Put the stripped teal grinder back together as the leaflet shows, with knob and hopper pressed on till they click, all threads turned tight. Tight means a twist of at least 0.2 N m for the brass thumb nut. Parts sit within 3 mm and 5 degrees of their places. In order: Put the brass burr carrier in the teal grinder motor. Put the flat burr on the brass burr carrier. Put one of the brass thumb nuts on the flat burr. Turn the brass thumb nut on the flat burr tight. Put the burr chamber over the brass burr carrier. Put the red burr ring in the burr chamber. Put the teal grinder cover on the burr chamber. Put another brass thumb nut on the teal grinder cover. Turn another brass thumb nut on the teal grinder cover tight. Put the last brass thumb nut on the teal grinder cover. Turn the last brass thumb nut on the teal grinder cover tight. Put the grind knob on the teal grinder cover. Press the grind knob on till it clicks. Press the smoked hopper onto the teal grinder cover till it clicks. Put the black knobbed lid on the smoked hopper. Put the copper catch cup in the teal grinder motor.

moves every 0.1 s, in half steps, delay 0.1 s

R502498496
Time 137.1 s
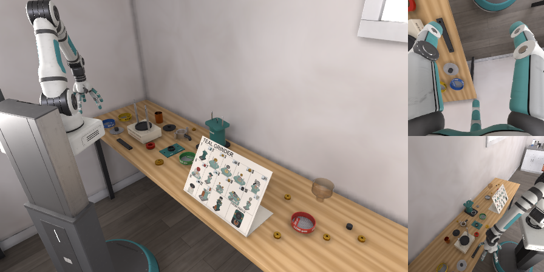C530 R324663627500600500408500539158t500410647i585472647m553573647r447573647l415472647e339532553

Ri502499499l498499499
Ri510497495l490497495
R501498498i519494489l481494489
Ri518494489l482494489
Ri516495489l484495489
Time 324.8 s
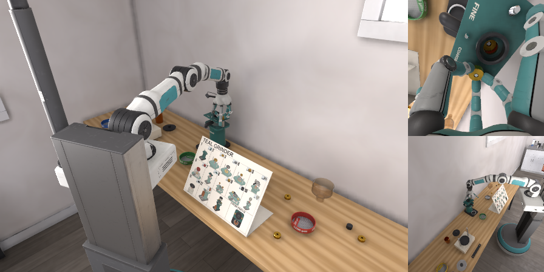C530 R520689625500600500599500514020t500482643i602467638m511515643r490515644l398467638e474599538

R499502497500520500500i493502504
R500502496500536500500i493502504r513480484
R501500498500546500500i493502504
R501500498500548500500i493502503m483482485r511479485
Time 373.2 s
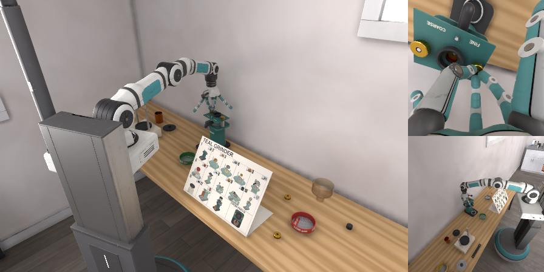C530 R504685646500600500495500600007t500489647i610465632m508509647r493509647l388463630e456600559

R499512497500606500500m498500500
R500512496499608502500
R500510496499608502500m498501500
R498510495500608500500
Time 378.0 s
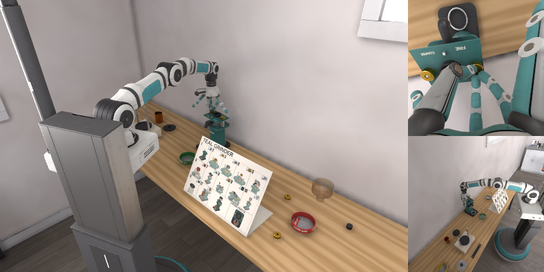C530 R504685646500600500527500596007t500489647i610465632m507509647r493509647l388463630e456600559

R499506497500424500500
R500520496503476499500
R498522495500532500500
R498522495499576502500t500499500
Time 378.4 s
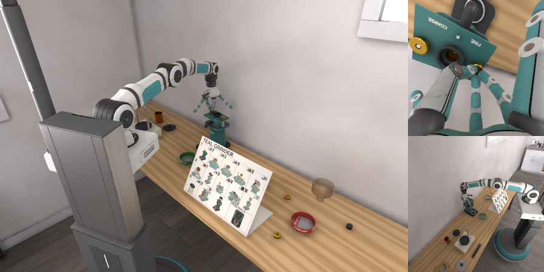C530 R504685646500600501486499599006t500490647i610465632m507508647r493508647l388463630e456600559

R498522495497600501500
R498522495497606501500r500501500
R498522495499606502500
R499522493499608502500
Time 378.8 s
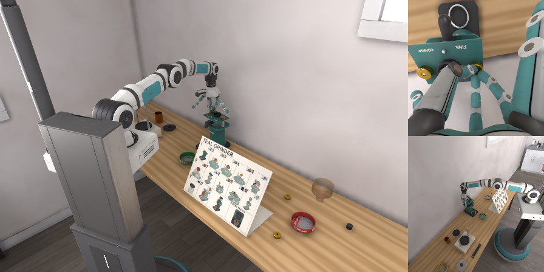C530 R505686646500600500548500588005t500489646i610465632m507508646r493508646l388463630e456603559

R498522495499608502500m498502501
R498522495497608501500t500499501
R498520495497608501500r501501501
R498520495499606502500m498503501
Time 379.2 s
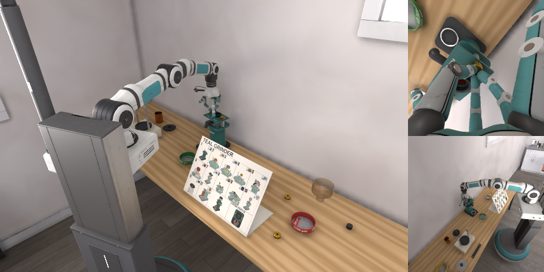C530 R505686646500600500596500528005t500489646i610465632m507508646r493508646l388463630e456603559

R498514495500584500500
R497500497500542500500
R497492497499490502500t500499502m499504501r502502501
R498492495499438502500t500499501m500501500r501501500
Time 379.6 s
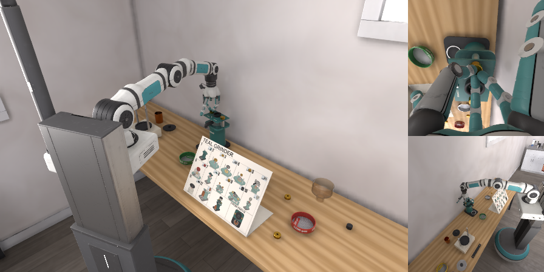C530 R504685646500600500597500474007t500489647i610465632m506509647r492509647l388463630e456601559

R500494496500406500500
R500494496503396499500t500501499r501499499
R500496496502396501500
R500498496500396500500m499499500
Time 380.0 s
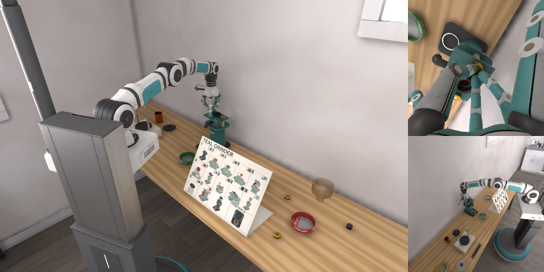C530 R504685646500600500591500541007t500489647i610465632m507510647r493509647l388463630e456599559

R500500496500396500500
R497498497500394500500
R498498495500394500500
R500500496500396500500
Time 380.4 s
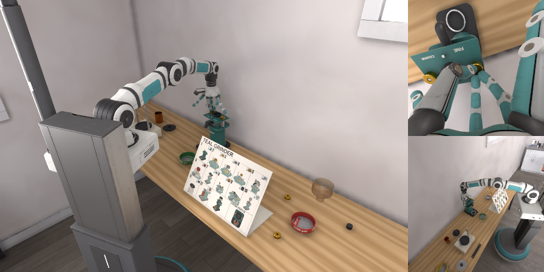C530 R504685646500600500536500593007t500489647i610465632m507509647r493509647l388463630e456600559

R500498496500404500500
R499498497500438500500
hold
hold
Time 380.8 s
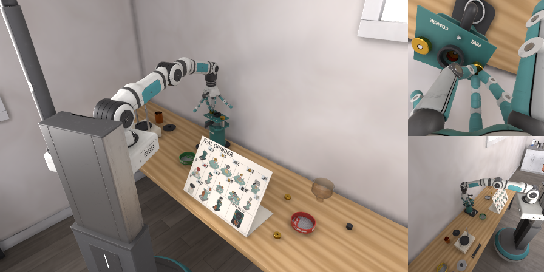C530 R504685646500600500480500598007t500489647i610465632m507509647r493509647l388463630e456600559

hold
R500512496500512500500
R500524496500528500500
R500522496500560500500
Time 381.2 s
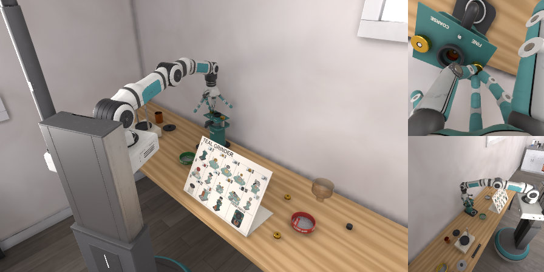C530 R504686646500600500486500599006t500489647i610465632m507508647r493509647l388463630e456601559

R500522496500590500500
R500522496499602502500m499501500
R500522496499604502500
R500522496499606502500
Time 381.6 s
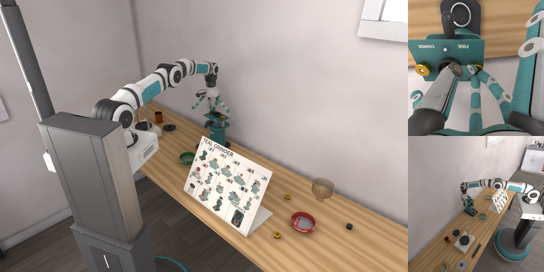C530 R504686646500600501539499592006t500489647i610465632m507508647r493509647l388463630e456602559

R498522495497606501500m499502500
R498522495497606501500
R500522496500606500500m498502500
R500522496500606500500
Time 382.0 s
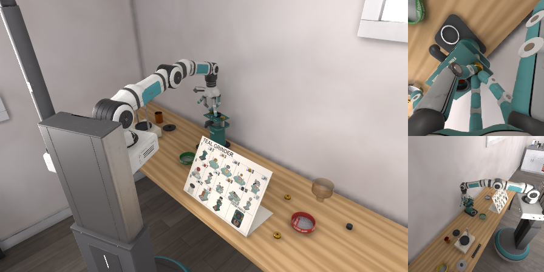C530 R504686646500600500596500528006t500489646i610465632m507509646r493509646l388463630e456602559

R500518496500600500500m499501500
R500506496499564502500m499500500
R499494497499516502500t500499501
R499492497500460500500m499500500
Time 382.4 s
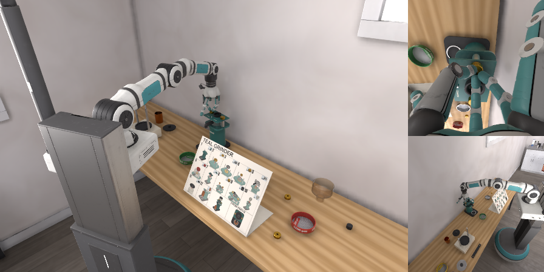C530 R504686646499600500596501473006t500490646i610464632m507509646r493509646l388463630e456602559

R500492496501418498500t500499500
R499492493501400498500
R498496495500396500500
R499498497499394502500t500501500
